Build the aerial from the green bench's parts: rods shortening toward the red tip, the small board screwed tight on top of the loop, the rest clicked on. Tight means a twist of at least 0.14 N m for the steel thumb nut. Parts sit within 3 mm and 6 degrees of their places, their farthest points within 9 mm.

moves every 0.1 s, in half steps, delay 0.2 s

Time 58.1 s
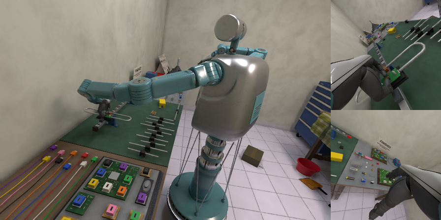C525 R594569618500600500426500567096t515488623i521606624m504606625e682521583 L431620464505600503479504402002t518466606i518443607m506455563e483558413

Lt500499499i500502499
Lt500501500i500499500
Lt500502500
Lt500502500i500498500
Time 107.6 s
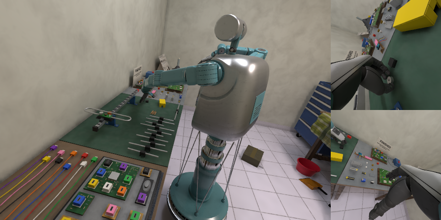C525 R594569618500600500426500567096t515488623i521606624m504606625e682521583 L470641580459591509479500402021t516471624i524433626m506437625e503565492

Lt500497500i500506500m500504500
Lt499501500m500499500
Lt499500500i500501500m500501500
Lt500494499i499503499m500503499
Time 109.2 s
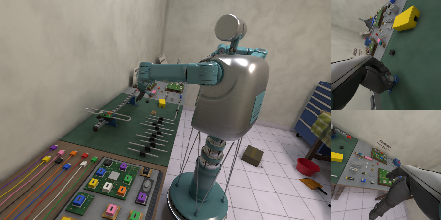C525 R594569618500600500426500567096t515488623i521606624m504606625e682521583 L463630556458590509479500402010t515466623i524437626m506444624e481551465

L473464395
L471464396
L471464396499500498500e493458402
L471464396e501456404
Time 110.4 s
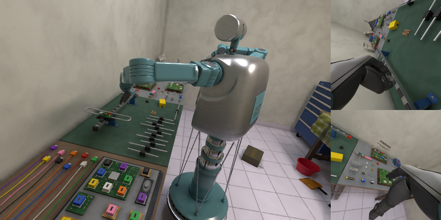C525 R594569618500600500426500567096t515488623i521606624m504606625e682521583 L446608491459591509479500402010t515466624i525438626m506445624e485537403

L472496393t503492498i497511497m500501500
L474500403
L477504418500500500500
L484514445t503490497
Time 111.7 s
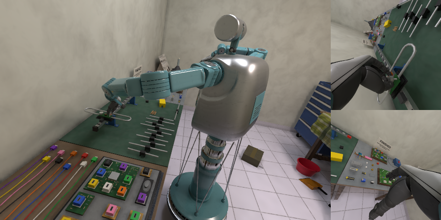C525 R594569618500600500426500567096t515488623i521606624m504606625e682521583 L438610462459591509479500402010t516467624i525438626m506445625e497541387

L500500497516500506500
L500500497516500506500
L500498497513500505500t502491497m501499500
L499500498508500504500
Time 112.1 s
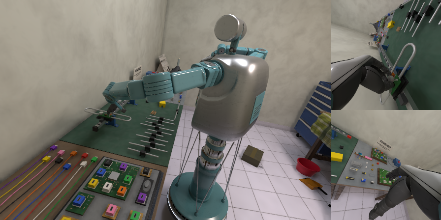C525 R594569618500600500426500567096t515488623i521606624m504606625e682521583 L438610461455587519479510403010t516467624i525438626m506445625e499541385

hold
hold
hold
hold
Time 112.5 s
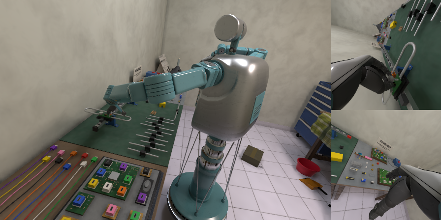C525 R594569618500600500426500567096t515488623i521606624m504606625e682521583 L438610461453585523479514403011t516466624i525437626m506445625e500542384

L502506499503500500500
L502514499506498501500
L499520498506498501500
L499522498503502500500
L499514498500514500500
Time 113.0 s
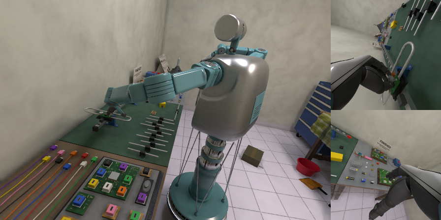C525 R594569618500600500426500567096t515488623i521606624m504606625e682521583 L438613461452584525479517404011t516466624i525437626m506445625e500542384

L498506497500526500500
L498506497500536500500t502490497i497513495
L497504495500540500500t502488497m500501500
L495504496497540500500t502487496i497514495
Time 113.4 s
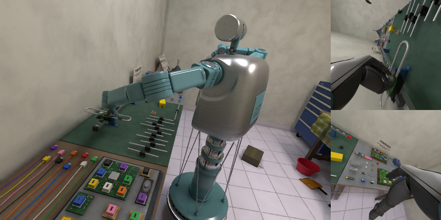C525 R594569618500600500426500567096t515488623i521606624m504606625e682521583 L438614461455584531468518407010t516466624i525437626m506445624e498542386

L496504498497538500500
L496504498499536498500
L496504498500532500500t501490497i498512496
L499504498500520500500t501496499i499504499
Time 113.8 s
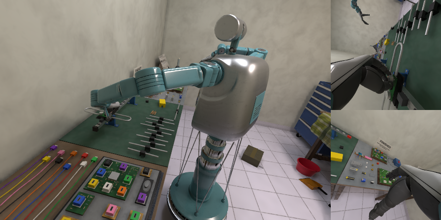C525 R594569618500600500426500567096t515488623i521606624m504606625e682521583 L437614461467584543441518421010t516466624i524437626m506445625e490542395

L499504498t500501500i500499500m500499500
L499504498497502500500t500501500i500499500
Lt500502500i500499500m500498500
Lt500502500i500498500m500497500
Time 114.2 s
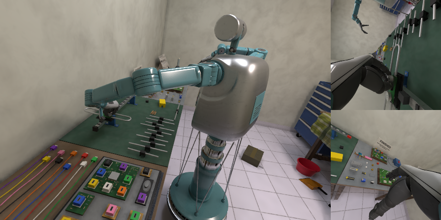C525 R594569618500600500426500567096t515488623i521606624m504606625e682521583 L437614461471584547434518427012t516467624i525435626m506444625e489543398

Lt500505500i499496499m500492500
Lt500509500i499492499m500483501
Li499495499m500482501
Lt499505501i500498500m500490501
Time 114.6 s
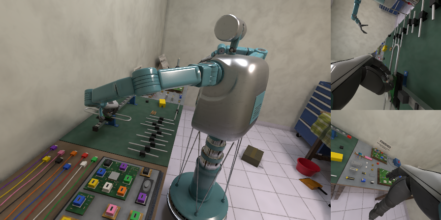C525 R594569618500600500426500567096t515488623i521606624m504606625e682521583 L437614461471584546434517427020t516471624i524432626m506440624e488543398

Li500501500m500499500
L498500504494494495500m500503500e502506499
L496500505488486486500
L495500506483480483500
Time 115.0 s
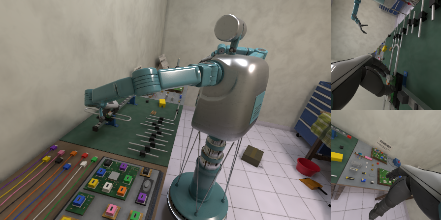C525 R594569618500600500426500567096t515488623i521606624m504606625e682521583 L437614461472585544435517426035t515477625i524429625m506428625e488544398

L493498507482478481500
L493500507481476479500
L493500507481476479500
L491500509481476479500
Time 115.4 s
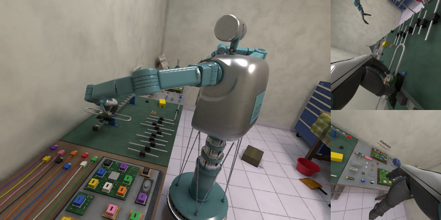C525 R594569618500600500426500567096t515488623i521606624m504606625e682521583 L436615462478593529450515415034t515477625i524429625m506429625e487543399

L491500509481478479500
L493500507481478479500
L492500506479478480500
L492500506480478482500
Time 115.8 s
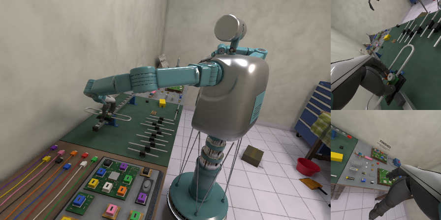C525 R594569618500600500426500567096t515488623i521606624m504606625e682521583 L435615463488598515464509407034t515477625i524429625m506429625e486543402

L493500507484482484500
L498502504490488490500
L498500501
hold
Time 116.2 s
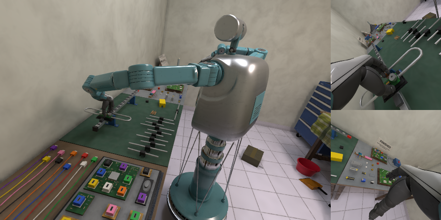C525 R594569618500600500426500567096t515488623i521606624m504606625e682521583 L434615464500600500479500402034t515477625i524429625m506429625e483542408

Lt500496499i500502500m500501500
Lt500494499i500505500m500504500
hold
Lt500496500i500505500m500504500
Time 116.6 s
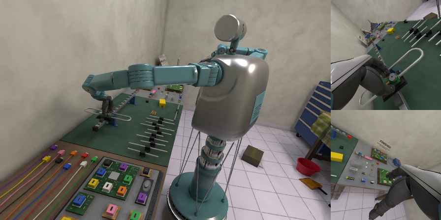C525 R594569618500600500426500567096t515488623i521606624m504606625e682521583 L434615464500600500479500402029t515474624i524431625m506430625e483542408

Lt500501500i500501500m500499500
Lt500497500i500502500m500501500
Lt500500501
Lt500498500m500501500
Lt501492498i499505499m500504499
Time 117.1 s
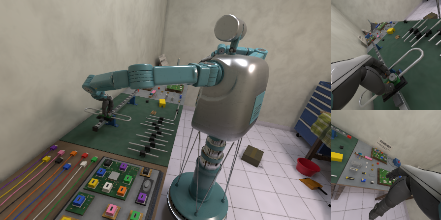C525 R594569618500600500426500567096t515488623i521606624m504606625e682521583 L434615464500600500479500402022t515471625i524436625m506434625e483542408

Lt500499500i500501500m500499501
Lt500502500i500499500m500501500
Lm500501501
hold
hold
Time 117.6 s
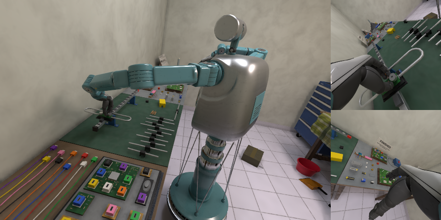C525 R594569618500600500426500567096t515488623i521606624m504606625e682521583 L434615464500600500479500402019t515469624i524437625m506435625e483542408

L511500480
L523500462
L533500463
L542502476500502500500
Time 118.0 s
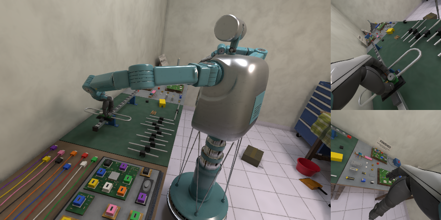C525 R594569618500600500426500567096t515488623i521606624m504606625e682521583 L436615461500600501479501402023t515470624i524431626m506436626e484542404

L543504492i500507499
L537504508m501509497
L511502529i500501500m501509497
L485500545i500499500m501502499
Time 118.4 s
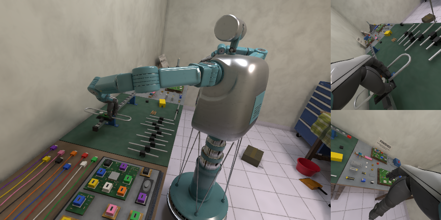C525 R594569618500600500426500567096t515488623i521606624m504606625e682521583 L443615459499600501478501402022t515471624i524436625m506432627e488541399

L466500536m500499500
L461500517
L459498497t495498500
L463500485t493497500e493500517
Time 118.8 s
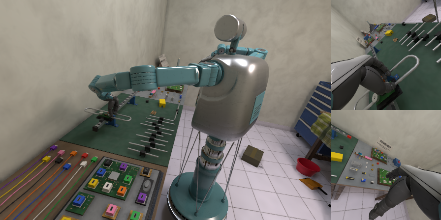C525 R594569618500600500426500567096t515488623i521606624m504606625e682521583 L439615465500600500479500402023t524474625i524436625m507436625e484542405

L485500471t492494499e500492497
L513500459t496496499e515494470
L532498465t498499500
L540502477t500501500i499506499
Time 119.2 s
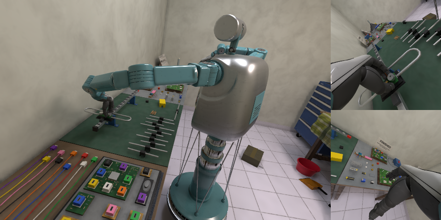C525 R593569618500600500426500567096t515488623i521606624m504606625e682521583 L436615461500600501478501402022t515470624i524431626m506436625e484541405

L541504493t501501500i499507499
L536504509i500502500m500510498
L511502529m500509498
L485500542i500499500m500503499
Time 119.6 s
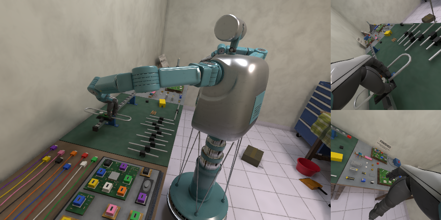C525 R594569618500600500426500567096t515488623i521606624m504606625e682521583 L443615459499600501478501402022t515471624i524437625m506432626e488541399

L468500534m500499500
L461500517
L460498499t496498500
L463500485t493495500
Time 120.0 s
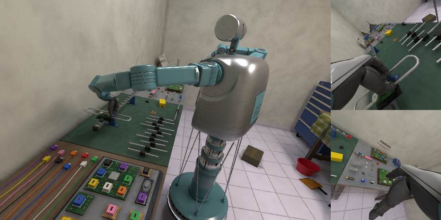C525 R594569617500600500426500567096t515488623i521606624m504606625e682521583 L439615465500600500479500402024t523475625i524436625m506437625e484542405

L488502472t492492499
L513500459
L531498464t499499500
L537500476t501501500
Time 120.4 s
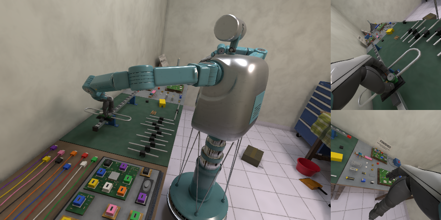C525 R594570618500600500426500567096t515488623i521606624m504606625e682521583 L436615461500600501478501402021t514470624i524431626m506436625e484542404

L541504493i499507499
L537504508i500503500m501510498
L513502530i500500499m500509498
L485500542i500499500m500502499e478494535
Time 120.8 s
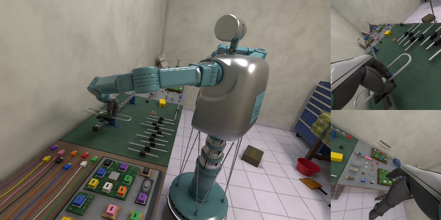C525 R594569618500600500426500567096t515488623i521606624m504606625e682521583 L443615459499600501478501402020t515470625i524437626m506435626e488541398

L466500536m500499500
L458498517
L459498497
L463498485t493496499
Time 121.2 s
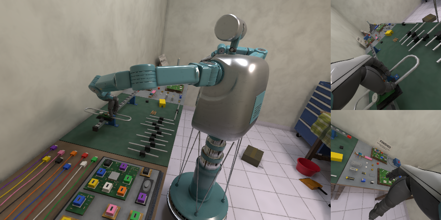C525 R594569618500600500426500567096t515488623i521606624m504606625e682521583 L439615465500600500478500402023t523474625i524436626m507436625e484541405

L488500472t492493498m500499500
L513500459
L532500465t499500500
L540502477
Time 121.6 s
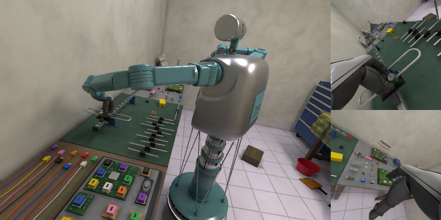C525 R594570618500600500426500567096t515488623i521606624m504606625e682521583 L436615461499600501478501402022t514470624i524431627m507436625e484542404

L543504492i499507498m500505499
L536504509i500502499m500509498
L511502529m500509498
L485500542m500503499
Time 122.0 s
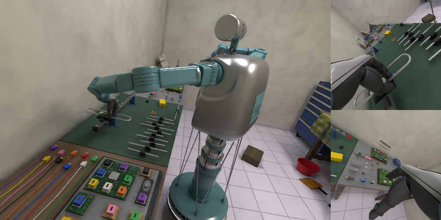C525 R594569618500600500426500567096t515488623i521606624m504606625e682521583 L443615459499600501479501402020t515471624i524437625m506434626e488541398

L468500534m500499500
L461500517
L457498498
L462500487t493496499
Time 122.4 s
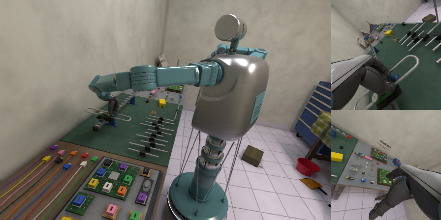C525 R594569617500600500426500567096t515488623i521606624m504606625e682521583 L439615465500600500479500402023t523475625i524436625m506436625e484542405

L477502492t492493498
L494500495t497496499
Lt500499500
hold
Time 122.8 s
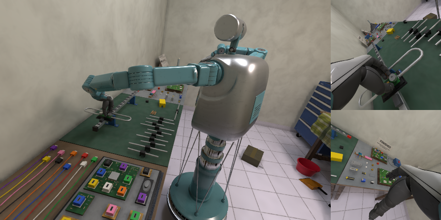C525 R594569618500600500426500567096t515488623i521606624m504606625e682521583 L434615464500600501478501402019t514470624i524436625m506436625e483543408

hold
L508500480
L520498462
L531498464500498500500
